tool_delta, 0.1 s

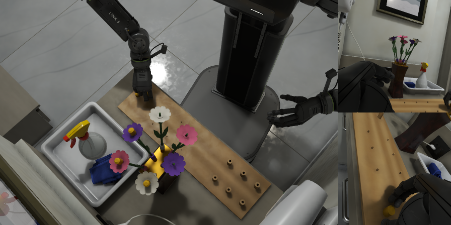R -143 1136 550, 0 100 0, 2 0 -100, 27, tips 13 20 104, 20 59 105, 5 59 105, -8 34 55, -18 33 50. L 254 986 420, -82 47 33, 53 40 75, 81, tips 13 11 103, 17 -89 104, 3 -90 106, -11 -90 102, -24 -88 86. Base. Camera 1912, -6 92 38, 100 6 0

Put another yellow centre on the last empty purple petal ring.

R500500501500500500499t500501500i500499500m500499500r500500500l501500500 L500500500500500500500t500501500i500500500m500500500l500500500 B500500500
